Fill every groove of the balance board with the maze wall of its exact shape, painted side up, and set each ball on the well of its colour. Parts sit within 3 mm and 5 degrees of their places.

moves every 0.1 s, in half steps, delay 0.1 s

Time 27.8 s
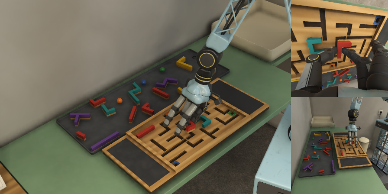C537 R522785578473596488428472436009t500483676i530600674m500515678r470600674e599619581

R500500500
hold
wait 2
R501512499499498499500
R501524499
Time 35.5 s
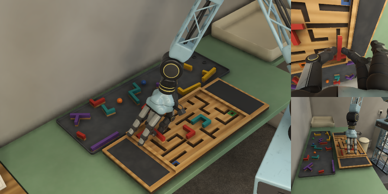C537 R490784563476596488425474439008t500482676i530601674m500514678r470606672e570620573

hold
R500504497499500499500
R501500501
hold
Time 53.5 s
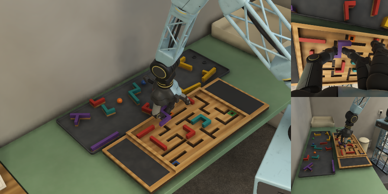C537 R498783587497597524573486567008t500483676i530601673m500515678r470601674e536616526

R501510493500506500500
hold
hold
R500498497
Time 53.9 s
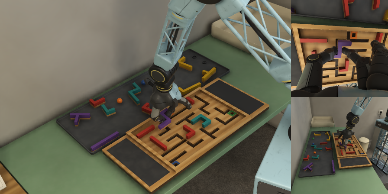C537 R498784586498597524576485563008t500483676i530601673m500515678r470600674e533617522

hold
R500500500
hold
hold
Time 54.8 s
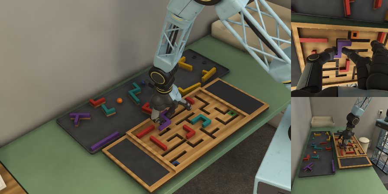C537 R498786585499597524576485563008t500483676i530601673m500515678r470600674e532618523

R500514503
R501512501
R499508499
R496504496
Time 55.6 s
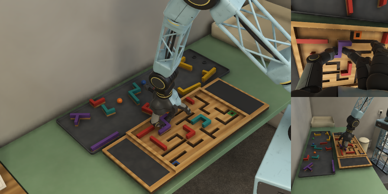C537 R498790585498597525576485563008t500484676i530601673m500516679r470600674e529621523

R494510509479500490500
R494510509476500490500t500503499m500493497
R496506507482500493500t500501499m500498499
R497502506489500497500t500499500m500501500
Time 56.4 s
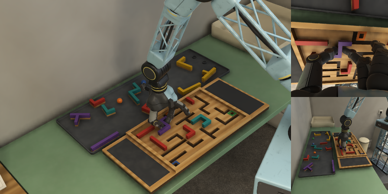C537 R497793586506600507575491565012t500483676i530601674m500518679r470600674e532623539

Rt500496500m500504500
hold
Ri500511494m500500499r500511493
Ri500516490r500516490
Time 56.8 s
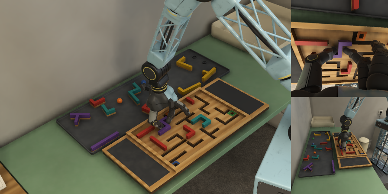C537 R497793586505600507576491565018t500480676i530601674m500521679r470600674e532623539

R499498501i500516489r500516489
R490486507499502499500i500512491r500512491
R475474514i500508493m500499500r500508493
R449472529500504500500i500506495r500506495e496506504
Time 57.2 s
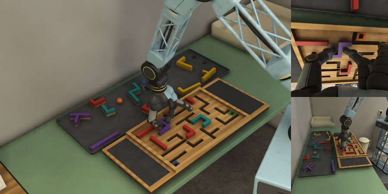C537 R496792586506600507576491565018t500479676i530618662m500520678r470618663e532623539

R427478543500508500500t500498500m500501500r500504497e483522512
R405488558500510500500r500503498e465542519
R392496565499510499500i500501499e452558523
R385500569500510500500e448568528
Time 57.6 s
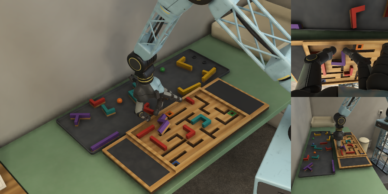C537 R482787595507600506579491561020t500478676i530624657m500521678r470625657e529627541

R386502571500512500500e449576529
R386502571501512501500e452580532
R386502568501512501500
R392504565500510503500
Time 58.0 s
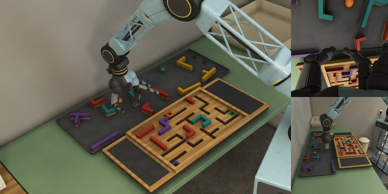C537 R459787609508600505584490554021t500477676i530625657m500521678r470625657e518643547

R400510559500510503500
R420520548501508501500
R440532533501506501500
R466530520
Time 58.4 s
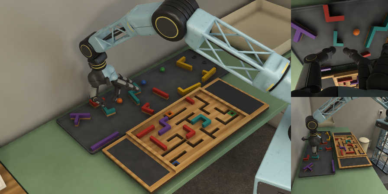C537 R438789621509600504587490548021t500477676i530625657m500521678r470625657e509663553

R486522512
R496510504
hold
hold
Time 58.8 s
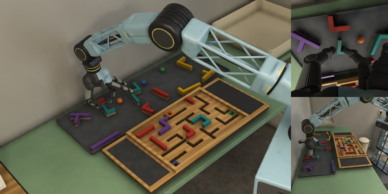C537 R433794624508600504588491547021t500477676i530625657m500521678r470625657e507672556

hold
hold
hold
R504508499
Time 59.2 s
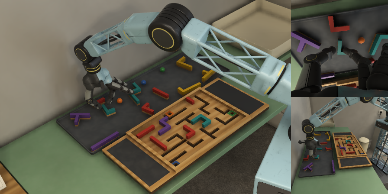C537 R433794624508600504588491547021t500477676i530625657m500521678r470625657e507671556

R508518497500502500500
R507526496
R501524499t500503500m500498500
R500518500t500506500m500495500
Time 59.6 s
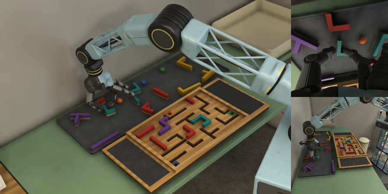C537 R435798624508600504588491546021t500477676i530625657m500521678r470625657e507672556

R501510501m500495500
Rt500506500m500495500
R500502500t500506500m500495500
Rt500502499m500498499
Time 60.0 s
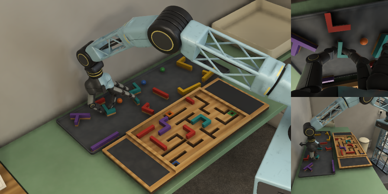C537 R435800624508600504588491546010t500483677i530625657m500516679r470625657e506674556

Rt500503498i500497503m500494497r500498502
Rt500504497i500493506m500491496r500494505
Rt500505498i500493506r500491507
R503496500i500492506r500492507
R514484497i500492506r500492506
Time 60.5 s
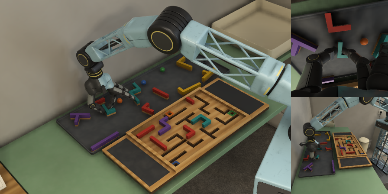C537 R434800624508600504588491546009t500484676i530619662m500516678r470619662e506674556

R531466494i500492506r500492506
R561442489501496499500i500492505e518418467
R586428486503494497500i500492505r500495503
R610436482504494496500
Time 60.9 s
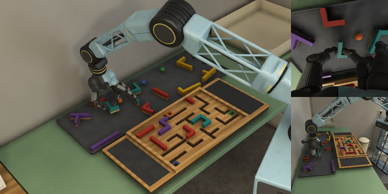C537 R441794623508600505588491547009t500484676i530610669m500516678r470610669e509664553

R628458480506494494500i500494503r500498501
R638482478504492493500r500497502
R637494477504492493500i500496502r500496502
R637500477504492493500
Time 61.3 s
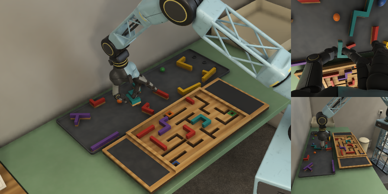C537 R466784619510599509585487551009t500484676i530602673m500516678r470606671e518642546

R637500477506492494500
R637498477506492494500r500497501
R638498478506494494500
R637500480504494493500
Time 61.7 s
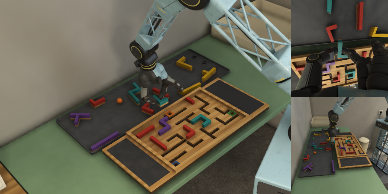C537 R494784614512598514581482555009t500484676i530600674m500516678r470602673e528629541

R637500477504492493500e541460490
R637500477506492494500e541462492
R637500480506494494500e538466492
R631500480506494494500e534472494
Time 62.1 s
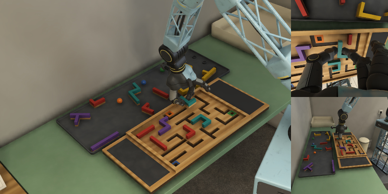C537 R523784610515597518578477559009t500484676i530600674m500516678r470600674e537620539

R624500479506494494500
R602498482504494496500
R576500488503496497500
R544504495
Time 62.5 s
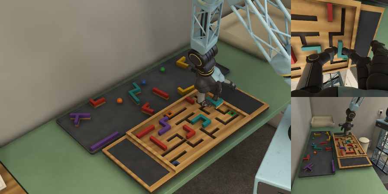C537 R548784605516596522574473561009t500484676i530600674m500516678r470600674e544614539

R521508498
R504508499
R500504500501500499500
R499500501501500499500
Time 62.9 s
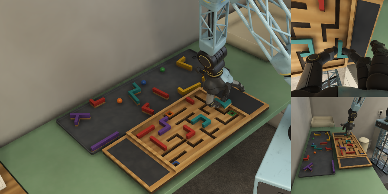C537 R554785605516596523574473562009t500484676i530600674m500516678r470600674e545614540

hold
hold
hold
hold
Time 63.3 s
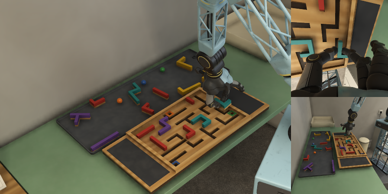C537 R554786605517596524574472562009t500484676i530600674m500516678r470600674e544615539

R499510499
R497520497503498500500
R497524500
R499520501
R500516503
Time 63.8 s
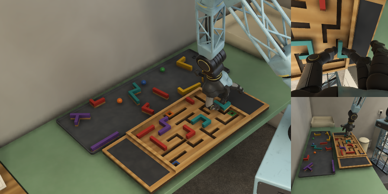C537 R554789605517595525573471562009t500484676i530600674m500516678r470600674e541617540

R501512501
R503508497
R504504493
R501502493
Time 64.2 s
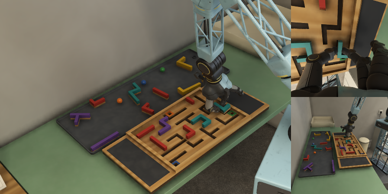C537 R554792605517595525573471562009t500484676i530600674m500516678r470600674e539619542

R497502494499500501500
R499502499493500504500
R503502506487500507500
R504504507483500509500
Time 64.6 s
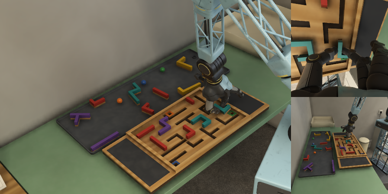C537 R554792604516596523573473562008t500484676i530600674m500516678r470600674e541619543

R504502507482500510500e573488565
R503502506482500510500e572490558
R503502506485500510500t500502499m500496499
R501500504490500507500t500500499m500500501
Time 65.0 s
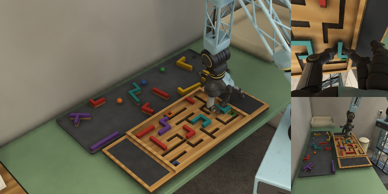C537 R554793605510599512575485565008t500484676i530600674m500516678r470600674e554616556

R501500501493500504500t500499500m500501500
hold
Rt500499500m500501499
Rt500498500m500501499
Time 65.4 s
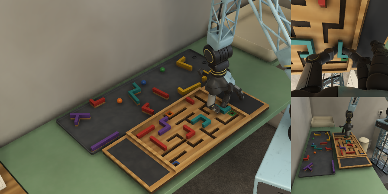C537 R555793605507600506575491565011t500483676i530600674m500517678r470600674e561616561

Rt500497500m500503500
Rm500502500
Rt500498500i500504498m500501500r500504498
Rt500498500i500514491r500514492
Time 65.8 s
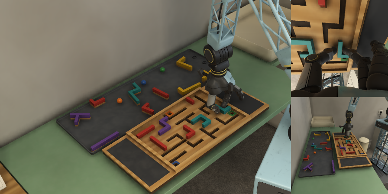C537 R555793605507600506575491566016t500480676i530600674m500520678r470600674e561616561

Ri500516490r500519488
R500490503i500517488r500517488
R500476503i500511492r500511491
R495470517500506500500i500508494r500506495
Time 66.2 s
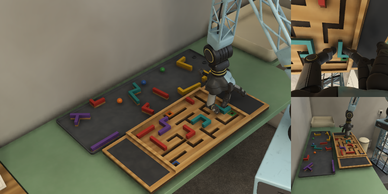C537 R555792605507600506575491566018t500479676i530616664m500520678r470617663e562616560

R488474536500514500500t500499500m500501500r500504497
R477486567500526500500t500498500i500502498
R470494594500536500500
R465500616500544500500t500499500m500501500
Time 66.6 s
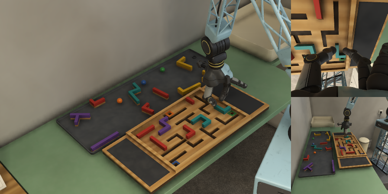C537 R552787613507600506581491558019t500478676i530624658m500520678r470625657e562615559

R459502628500548500500i500501499
R458502632500550500500
R458500632500550500500
R461500632500550500500
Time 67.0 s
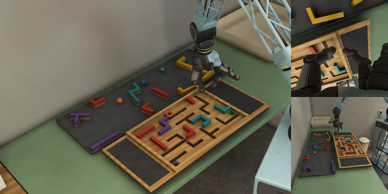C537 R544787638509600502596491528021t500477676i530624657m500521678r470625657e554626568

R459500631503550500500
R459502631503550500500
R459502628503548500500
R464502624501546501500
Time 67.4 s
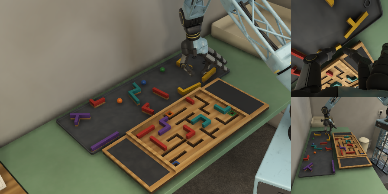C537 R536787665509600499599490491021t500477676i530624657m500521678r470625657e546643579

R466500615501542501500
R469500607501540501500
R470502594503536503500
R474506584504530501500
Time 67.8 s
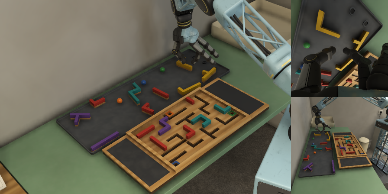C537 R529787689509599495591490461021t500477676i530624657m500521678r470625657e543664592

R478506577501528501500
R481516568501526501500
R485528561501522501500
R486530543503516503500
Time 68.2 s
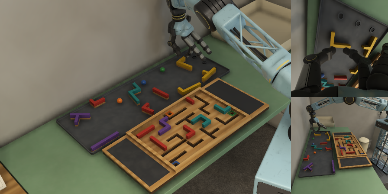C537 R524789705508599494581490442021t500477676i530624657m500521678r470625657e547685602

R493526524
R499514510501502501500
R500506503
hold
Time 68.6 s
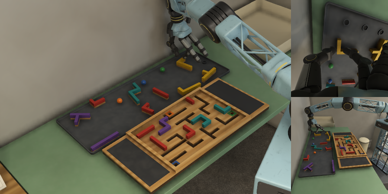C537 R522794711507600494577491436021t500477676i530624657m500521678r470625657e551699607

hold
hold
hold
R499508496
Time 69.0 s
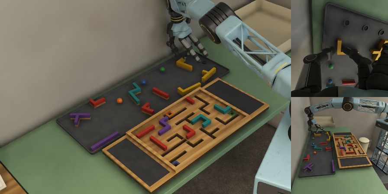C537 R522794711507600494577491436021t500477676i530624657m500521678r470625657e551699608

R498518493
R498524493
R500522497t500502500m500499500
R500516500t500505500m500496500
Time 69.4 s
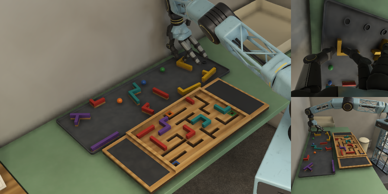C537 R522797710507600494577491436021t500477676i530624657m500521678r470625657e550699607

R500512500
Rt500505500m500496500
Rt500505500m500496500
Rt500505500m500496500
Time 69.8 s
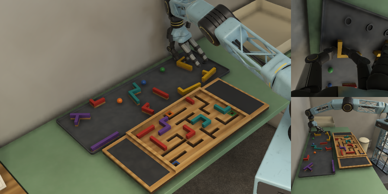C537 R522800710507600494577491436013t500481676i530624657m500517678r470625657e550701607

Rt500501499m500498499
Rt500503498i500497503m500494497r500498502
Rt500504498i500493506m500492497r500494505
R501498499t500505498i500493506r500491507
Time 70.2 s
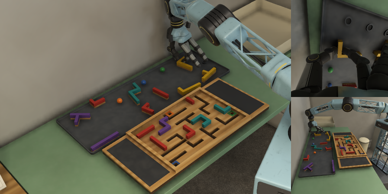C537 R522800710507600494577491436010t500483676i530624657m500516678r470624658e550701607

R503486489500496500500i500492506r500492507
R505472474501490499500i500492506r500492506
R511452455500484497500i500492506r500492506
R515442439499480496500i500492505e455392445
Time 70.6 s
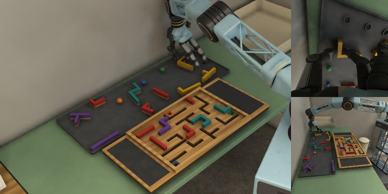C537 R522798708507600494579491439009t500483676i530615665m500515678r470614666e548694605

R519442429499478496500i500493504r500496503e450394434
R519454418499474496500e452398428
R521466409500470494500i500494503r500500499e467398431
R526478399498466493500i500494503r500502498e475402428
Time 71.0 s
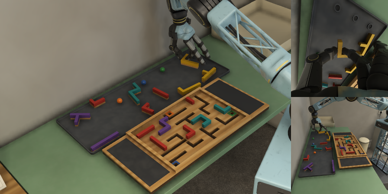C537 R526787693510599496587489452009t500483676i530606671m500515678r470609670e539671592

R528490388498464493500r500501499
R529496378500460492500r500495503
R531498374500458492500
R532498372500458492500
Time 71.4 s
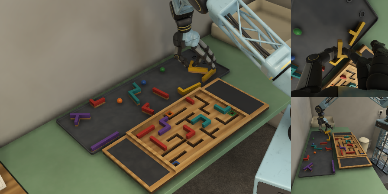C537 R532784671514599499596486476009t500483676i530600673m500515678r470608670e535651577

R532500372500458492500
R532500372500458492500
R532500372500458492500
R532500372501458493500
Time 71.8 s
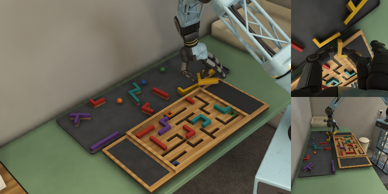C537 R538784645518598506598481505009t500483676i530600673m500515678r470603672e535634560

R534498371503460491500
R534498371504460493500
R532500372503460494500
R532500378503460494500
